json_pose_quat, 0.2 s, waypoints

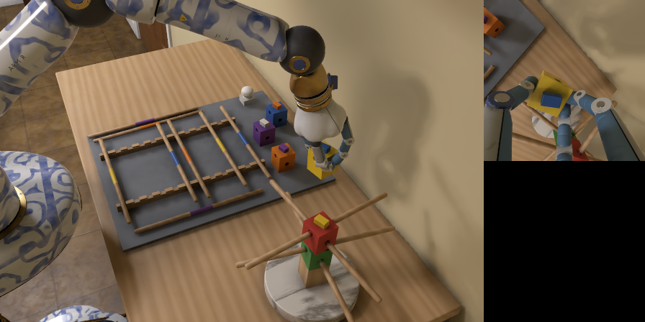R 686 -174 195, 30 -9 -95, 22 -96 16, 29, tips 0 -50 152, 7 4 146, -7 5 147. Base. Camera 272 -706 807, 29 67 -68, 92 -40 0
{"arm": {"position": [0.686, -0.174, 0.195], "rotation": [0.062, 0.980, 0.122, 0.146], "gripper": 0.029, "thumb": [0.000, -0.050, 0.152], "index": [0.007, 0.004, 0.146], "middle": [-0.007, 0.005, 0.147]}, "base": [0.000, 0.000, 0.000]}

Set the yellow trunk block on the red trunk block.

{"arm": {"position": [0.659, -0.222, 0.226], "rotation": [0.055, 0.975, 0.160, 0.144], "gripper": 0.014, "thumb": [0.000, -0.044, 0.152], "index": [0.005, -0.002, 0.144], "middle": [-0.006, 0.003, 0.146]}}
